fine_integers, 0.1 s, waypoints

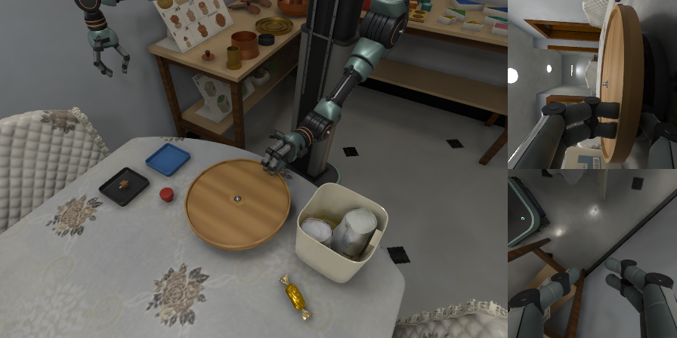R 528 -443 114, 0 0 -100, 88 -47 0, 32, tips 0 -25 146, 12 23 147, -12 24 147. L 460 241 83, 100 6 0, 0 0 -100, 8, tips 0 45 146, 12 21 116, -12 21 116. Base. Camera 791 571 611, -45 -49 -75, -73 68 -1
52757,-44284,11386,-26875,-16220,39,3168,0,-2487,14579,1151,2342,14658,-1152,2439,14719,45980,24143,8281,-12418,11682,-11671,755,0,4518,14644,1151,2050,11625,-1152,2056,11635,0,0,0

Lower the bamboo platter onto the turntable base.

52732,-44237,11430,-26937,-16151,-70,3149,0,-2495,14577,1152,2303,14679,-1152,2448,14713,45918,24123,8475,-12341,11615,-11710,0,0,3918,14594,1151,1650,12125,-1152,1656,12135,65,-18,4
